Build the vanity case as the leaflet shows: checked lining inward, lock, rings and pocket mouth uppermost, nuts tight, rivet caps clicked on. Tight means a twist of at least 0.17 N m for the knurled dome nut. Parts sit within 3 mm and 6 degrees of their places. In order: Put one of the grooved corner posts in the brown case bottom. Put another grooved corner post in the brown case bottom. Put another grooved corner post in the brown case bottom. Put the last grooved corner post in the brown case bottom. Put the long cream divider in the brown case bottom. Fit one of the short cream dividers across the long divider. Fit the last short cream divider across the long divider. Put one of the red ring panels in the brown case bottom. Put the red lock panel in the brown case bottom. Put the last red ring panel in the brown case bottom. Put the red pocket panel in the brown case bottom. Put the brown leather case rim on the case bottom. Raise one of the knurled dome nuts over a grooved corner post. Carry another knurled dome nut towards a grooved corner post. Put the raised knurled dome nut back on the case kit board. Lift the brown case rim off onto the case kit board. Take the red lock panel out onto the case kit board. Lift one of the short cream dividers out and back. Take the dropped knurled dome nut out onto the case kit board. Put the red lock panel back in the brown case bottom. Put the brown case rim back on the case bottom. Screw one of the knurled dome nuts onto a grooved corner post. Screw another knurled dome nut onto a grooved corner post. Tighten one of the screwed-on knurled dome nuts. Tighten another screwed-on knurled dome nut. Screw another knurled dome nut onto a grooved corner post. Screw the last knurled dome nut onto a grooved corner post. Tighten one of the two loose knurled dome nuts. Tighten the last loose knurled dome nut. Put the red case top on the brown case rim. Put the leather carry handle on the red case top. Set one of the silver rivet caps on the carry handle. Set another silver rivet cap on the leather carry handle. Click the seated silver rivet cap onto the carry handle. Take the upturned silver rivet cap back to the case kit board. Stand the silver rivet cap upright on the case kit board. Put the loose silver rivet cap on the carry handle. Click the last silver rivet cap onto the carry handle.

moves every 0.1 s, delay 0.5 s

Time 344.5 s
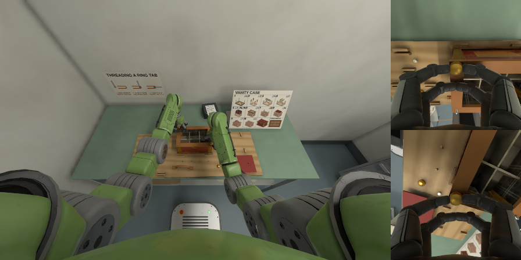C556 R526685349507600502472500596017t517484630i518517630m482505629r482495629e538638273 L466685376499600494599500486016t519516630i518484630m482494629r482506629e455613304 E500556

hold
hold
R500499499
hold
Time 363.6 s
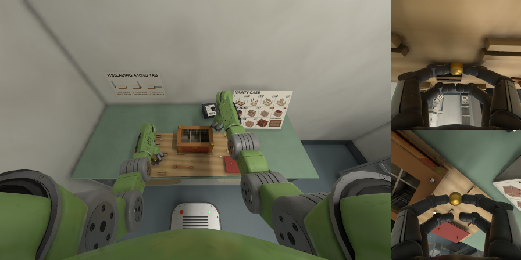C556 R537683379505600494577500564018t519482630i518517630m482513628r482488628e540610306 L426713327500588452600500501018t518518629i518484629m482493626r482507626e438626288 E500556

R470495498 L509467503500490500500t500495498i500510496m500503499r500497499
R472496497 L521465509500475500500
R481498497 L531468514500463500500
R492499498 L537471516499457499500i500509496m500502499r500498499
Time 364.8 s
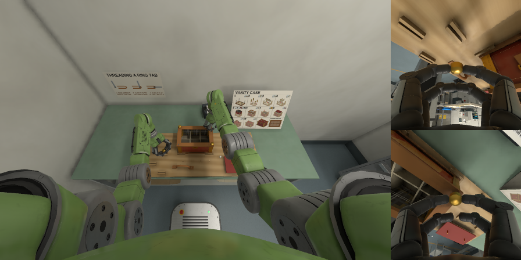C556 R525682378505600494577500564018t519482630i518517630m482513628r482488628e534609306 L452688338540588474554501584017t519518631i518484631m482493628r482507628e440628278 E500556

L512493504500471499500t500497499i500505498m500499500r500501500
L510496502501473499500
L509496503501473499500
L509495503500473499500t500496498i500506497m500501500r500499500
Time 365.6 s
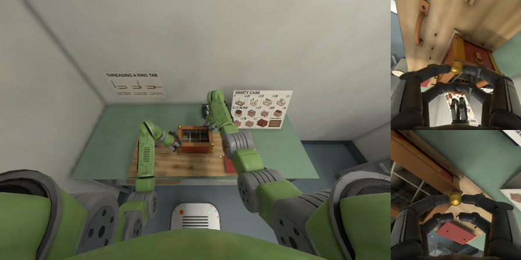C556 R525682378504600494577500564018t519482630i518517630m482513628r482488628e534609306 L469678347542588524450500586018t519518631i518484631m482492628r482508628e445643257 E500556

L505499503500461500500t500496498m500501500
L501500501500454500500i500506497m500501499r500499499
L497500499500449500500t500495498i500507497m500502499r500498499
L494499499500448500500t500494497i500508496m500503498r500497498
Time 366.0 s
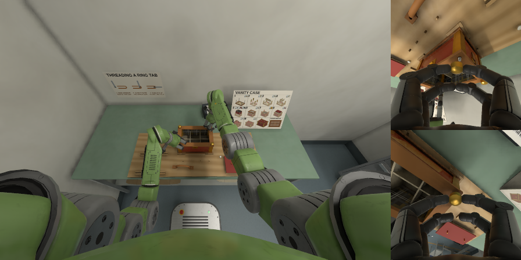C556 R525681379505600494577500564018t519482630i518517630m482513628r482488628e534609306 L473677350527588540416500554018t519518631i518484631m482492629r482508629e447644251 E500556

L491498498500448500500r500497499
L489499498500448500500t500495498m500502499r500498499
L488500498500450500500t500496498
L488502498500452500500
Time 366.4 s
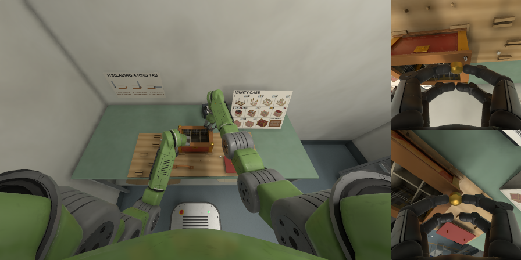C556 R525682379505600494577500564018t519482630i518517630m482513628r482488628e534609306 L472677351497588548400500493018t519518631i518484631m482493629r482508629e448644251 E500556

L490504498499462500500i501507497m500501500r500499500
L493506498499475500500i501507497
L495505498500487500500i501506497
Lt500497498i501506497m500500499r500501500
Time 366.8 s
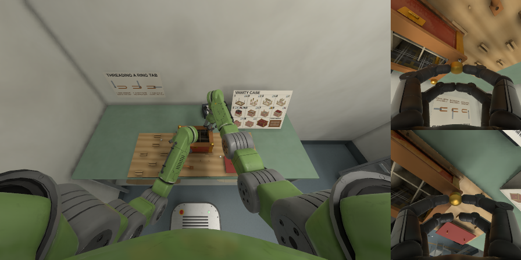C556 R525682379504600494577500564018t519482630i518517630m482513628r482488628e534609306 L468676350468587537425501433017t519518631i518484631m482493628r482507628e453643259 E500556

Li501504498m500498500e502503504
Lt500497499i501504498r500501501e502504504
Li501504498m500499501e502503504
L500500499i501505498e501503503
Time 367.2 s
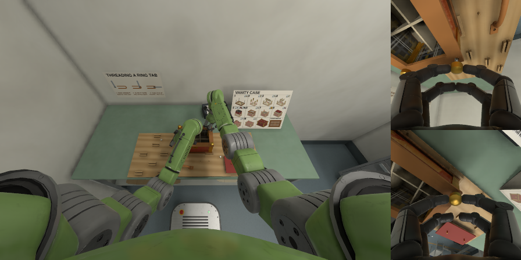C556 R525682378504600494577500564018t519482630i518517630m482513628r482488628e534609306 L463679349454587517466501406018t519518631i518484631m482493629r482507628e458639270 E500556

Re500497503 Li501505498
hold
hold
R500503497 L500501499i501505498
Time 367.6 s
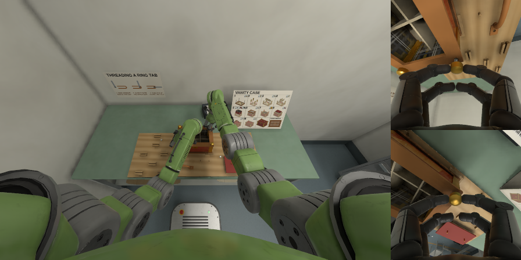C556 R525682378504600494577500564018t519482630i518517630m482513628r482488628e534609306 L463679349454587517467501406018t519518631i518484631m482492629r482508629e458640270 E500556

R500504498501500500500 L500503501t500497498i501505498
R500505498 L500504501i501505498
R500504499 L500504500i501505498
R500504499 L500504499i502505498
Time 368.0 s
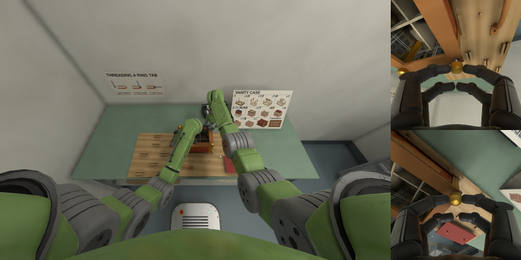C556 R525681378504600494577500564018t519482630i518517630m482513628r482488628e534608306 L463679349454587517467501406018t519518632i518484631m482492629r482508629e458640270 E500556

R500503499 L499504498i502505498
R500502498 Li502505498
L500500499i502505498
Lt500497499i502505498
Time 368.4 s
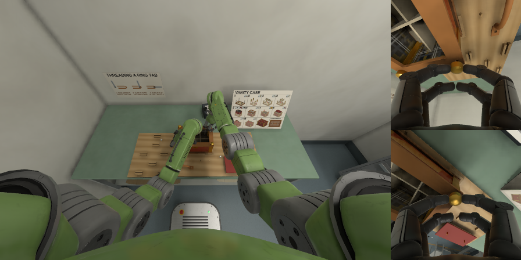C556 R525684378504600495577500564018t519482630i518517630m482513628r482488628e534609306 L463681350454587517467501406018t519518631i518484631m482492629r482508629e459640271 E500556

Li502505498
R500500499500504500500 L500500499499504500500i502505498
R497500497500523500500 L501500501498521497500i502505498
R494499496500544500500t500504498i500496499m500499500 L502501503496539494500i502505498
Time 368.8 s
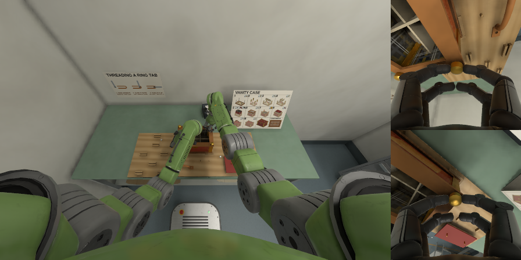C556 R525685378504600495577500564018t519482630i518517630m482513628r482488628e534609306 L463682350454587517467501406018t519518631i518484631m482492629r482508629e458640270 E500556

R492499496500555500500i500495498m500498499r500501499 L502501503495548493500t500496498i502506497m500501499r500499499
R491499498500557500500t500505498i500494498m500497499r500502499 L503501503494550493500i502507497m500502499r500498499
R492500499500557500500t500506498i500492497r500503499 L505501502492550495500t500495498i502508496m500503498r500498498
R492500501500557500500t500506497i500491496m500497498r500504498 L505501501492550497500i502509495r500497498
R493500503500557500500t500506497i500490495m500497498r500504498 L506501500492550498500i502510495m500503498
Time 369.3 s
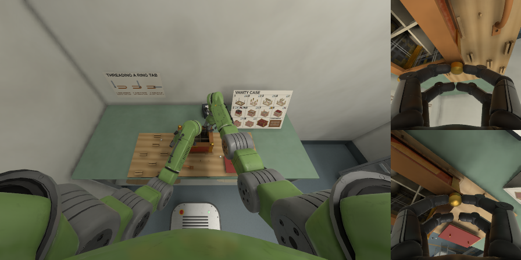C556 R524685378503600494585500553018t518482630i518516630m482513628r482488628e534610306 L464682350458588521455500411018t519518631i518484631m482492629r482508629e457641268 E500556

R494499504500557500500r500503499 L506501499491550500500i502510496
R495499505500556500500 L506501498491550502500i502509496
R496499506500557500500i500490496 L505501497491550503500i502509496m500502499
R498499507500557500500 L504501495492550504500i502509495
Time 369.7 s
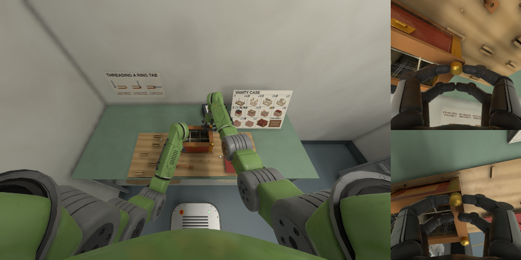C556 R520685378497600494593500465017t518483630i518517630m482510628r482490627e534613306 L467683352490595531404499470018t519517630i518484631m482493628r482507628e451643261 E500556

R500499507500556500500 L504500495494550506500i502509496m500501500
R502499507500556500500 L503500494496550506500t499497499i503509496r500499500
R503500507500557500500 L502500493497550505500i503508496
R504499506500557500500 L500500493499550503500i503508497
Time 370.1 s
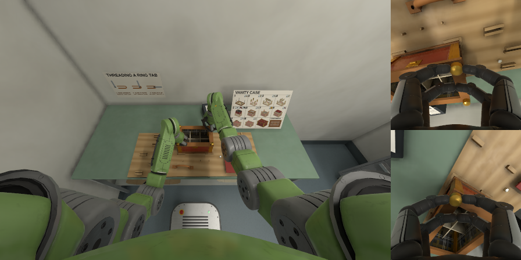C556 R518685380493600497536500407017t519484630i518517630m482508626r482493626e534615306 L470684352508598518409499543017t519517631i518484631m482494628r482507628e450641268 E500556

R506499505500557500500 L499500493500550501500i503508496
R507499503500557500500 L498499493500550500500i503507497m500501500
R507500502500557499500 L497499493500550500500i502507497r500500499
R508500500500557499500 L496500494500550500500i502507497m500500499
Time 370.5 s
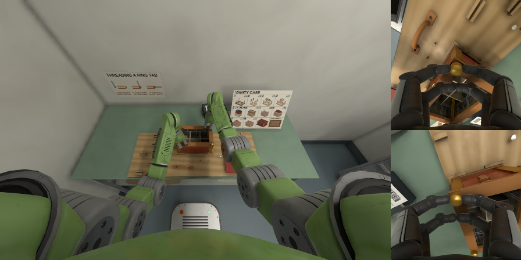C556 R518685384493600503455500410017t519484630i518517630m482508626r482493626e534616306 L472684349508600503461500592017t518517631i518484631m482493628r482507628e451638273 E500556

R508499498501557500500 L495500494500550500500i502507497
R508499497501556500500 L495499495500550500500i502506497
R507499495500556500500 L494499496500550500500i502507496m500501500r500499500
R506499494500557500500 L494500497500550500500i502507496r500498500
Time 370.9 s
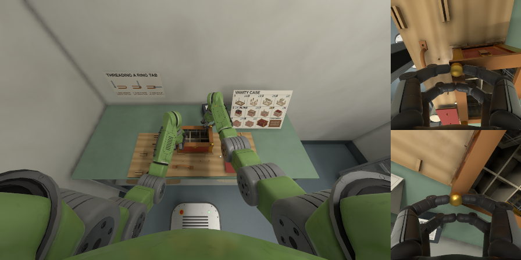C556 R521685386498600506404499473017t519484630i518517630m482508626r482493626e534616306 L472684346507600497533500594018t518518631i518484631m482493629r482507629e452636274 E500556

R505499493500557500500 L494500497500549500500t501495498i502507496m500502500e500498501
R504499491500557500500 L493499499500550500500t501496498i502507496e500498501
R502499491500552500500 L494499500500546500500i502507497e500497501
R501499494500533500500 L496499500500529500500t500496498i502506497m500501499r500499499
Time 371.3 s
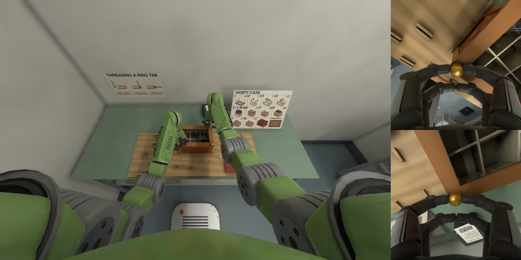C556 R524685386503600507411500545017t519483630i518516630m482508626r482493626e535617305 L470684344504600494583500556017t518518631i518485631m482493628r482507628e452635273 E500556

R501499497500513500500 L498500499500511500500i502506497
Li502506497r500500499
Li502505497m500501500
Rt500505498i500493496 Lt500497499i502504498m500501500
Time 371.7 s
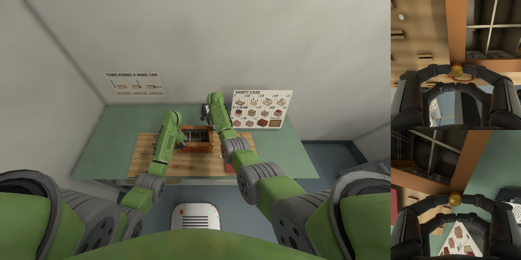C556 R526685382507600502483500599017t519483630i518516630m482508626r482493626e534618305 L467684344498600493597500477017t519518631i518485630m482493628r482507629e452633273 E500556

R500499499500499500500t500502499i500497499 L500499498t500499499i501501499m500500501r500499500
Rt500499500i500501500m500501500r500499500 Lt500501500i500499500m500499500r500500501
R500499499500498500500t500499500m500502500r500498500 L500499498501498500500t500501500i500499500m500498500r500501500
R500499499500495500500t500498500i500502500m500503500r500497500 L500499498501494500500t500502500i500498500m500498500r500502500
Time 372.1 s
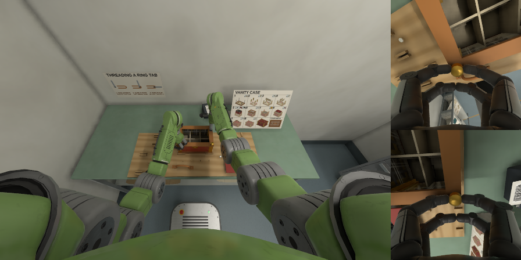C556 R526685382507600500503500600017t519483630i518516630m482508626r482493626e534618305 L466684344497600493592500460017t519518631i518485630m482493628r482508628e452632273 E500556

R500498502500478500500t500498499i500502500m500503500r500497500 L503498498500477500500t500503500i500498500m500497500r500503500
R499498504500460500500t500494500i500506500m500508501r500492501 L505498498500458500500t500505500i500494500m500492501r500508501
R497498505500450500500t500496500i500506500m500509503r500490503 L507498498500448500500t500505499i500494500m500488501r500512501
R496498505500447500500t500499500i500503500m500509503r500490503 L507498499500446500500t500501499i500496500m500489501r500511501
R495497505500446500500t500501500m500506503r500493503 L507498501500445500500r500507501
